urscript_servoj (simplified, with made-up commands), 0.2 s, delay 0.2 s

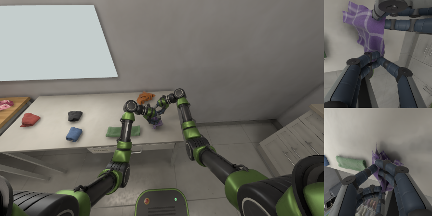R joints -7 33 72 65 -91 106, 655 10 926, -1 44 -90, 1 -90 -44, 0, tips 0 -10 144, 12 2 146, -12 2 147. L joints -7 18 97 61 -94 114, 570 13 927, 5 -37 -93, 0 -93 38, 0, tips 0 6 144, 12 -4 147, -12 -1 145. Torso joints 597. Base. Head -3 49. Camera 113 -3 1600, 66 -3 -75, -5 -100 0
right: servoj([-0.1196, 0.5824, 1.2480, 1.1377, -1.5813, 1.8551])
right: rq_move(255)
right: set_thumb([0.000, -0.010, 0.144])
right: set_index([0.012, 0.002, 0.146])
right: set_middle([-0.012, 0.002, 0.147])
left: servoj([-0.1242, 0.3195, 1.6981, 1.0608, -1.6366, 1.9839])
left: rq_move(255)
left: set_thumb([0.000, 0.006, 0.144])
left: set_index([0.012, -0.004, 0.147])
left: set_middle([-0.012, -0.001, 0.145])
set_torso([0.597])
set_base([0.000, 0.000, 0.0000])
set_head([-0.0494, 0.8492])

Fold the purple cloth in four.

right: servoj([-0.0582, 0.5621, 1.1839, 1.2293, -1.5858, 1.7510])
right: set_thumb([0.000, 0.001, 0.140])
right: set_index([0.012, -0.006, 0.142])
right: set_middle([-0.012, -0.009, 0.142])
left: servoj([-0.2067, 0.3254, 1.6631, 0.9467, -1.5952, 1.9900])
left: set_thumb([0.000, -0.004, 0.139])
left: set_index([0.012, 0.007, 0.142])
left: set_middle([-0.012, 0.004, 0.142])
set_head([-0.0513, 0.8511])
